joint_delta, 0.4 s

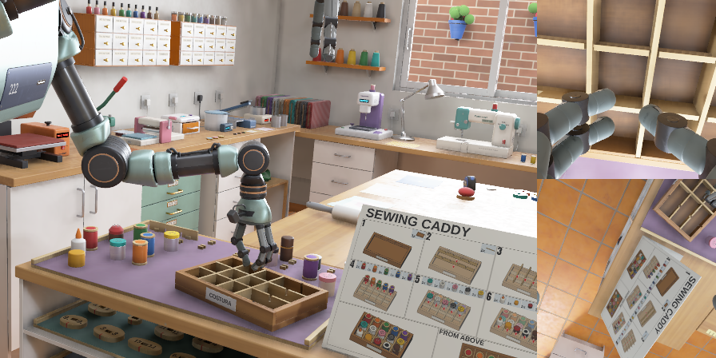R joints 108 -22 7 7 -113 -66, 625 2 1413, 0 0 -100, 0 100 0, 126, tips 0 -75 146, 12 74 147, -12 74 147. L joints 19 8 82 10 -97 -40, 533 285 933, 6 -4 -100, -77 63 -7, 17, tips 0 18 145, 12 -16 146, -12 -16 146. Torso joints 882. Base. Camera 512 -1154 1436, 3 98 -21, 100 -1 7

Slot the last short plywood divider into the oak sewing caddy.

R500501500500501499500 L435625555619504661501t500500500i500500500m500500500 B500500500
